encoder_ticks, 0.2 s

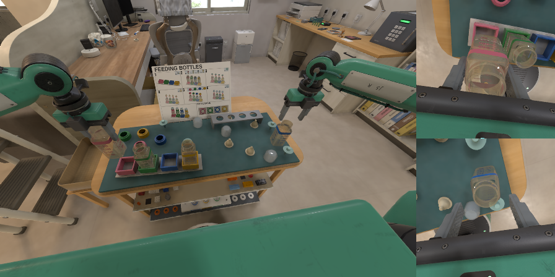R joints 110 73 -106 109 -84 90 -136, 518 -428 888, 0 0 -100, -15 -99 0, 73. L joints 103 61 -91 121 100 -95 57, 479 282 928, 0 0 -100, -6 -100 0, 56. Torso joints 491. Base. Camera 130 -12 1278, 64 -10 -76, -15 -99 0
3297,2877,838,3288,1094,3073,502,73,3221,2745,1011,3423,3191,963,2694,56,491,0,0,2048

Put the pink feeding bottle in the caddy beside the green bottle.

3297,2877,838,3288,1094,3073,502,73,3167,2756,989,3438,3133,1010,2698,49,491,0,0,2048
